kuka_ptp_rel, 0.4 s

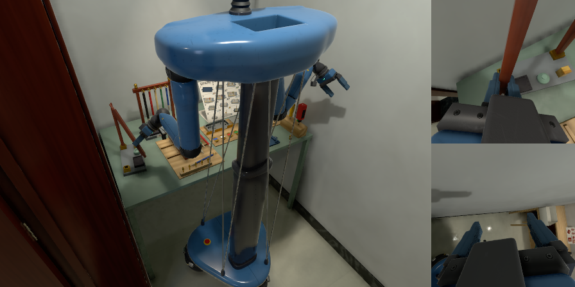R joints 80 10 133 -45 -107 -32, -3 -636 1222, -61 -47 -64, -71 -3 70, 94. L joints 2 -9 107 -47 -85 46, 413 393 984, 15 74 -66, 80 -48 -36, 17. Torso joints 822. Base. Camera -793 554 1851, 69 -38 -61, -49 -87 -1

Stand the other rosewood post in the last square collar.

L: PTP_REL {A1 5.88, A2 3.19, A3 -6.93, A4 -9.96, A5 5.13, A6 13.06}
L: GRIP(0.1)
